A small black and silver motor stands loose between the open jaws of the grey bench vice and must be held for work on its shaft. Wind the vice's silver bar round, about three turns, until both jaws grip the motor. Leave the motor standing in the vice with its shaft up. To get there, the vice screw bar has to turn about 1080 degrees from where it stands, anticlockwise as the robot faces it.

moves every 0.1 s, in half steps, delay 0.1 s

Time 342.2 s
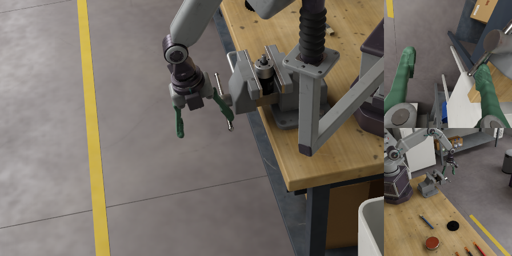C544 R488746510517598503597482517100

R499516499
R499516499
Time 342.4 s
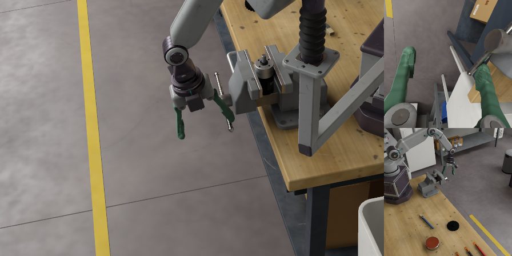C544 R488746510518598504597482517100

R499518499
R499518499
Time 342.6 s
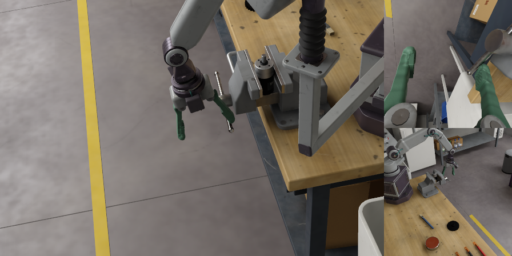C544 R488747510518598504597481517100

R497518500
R496520499
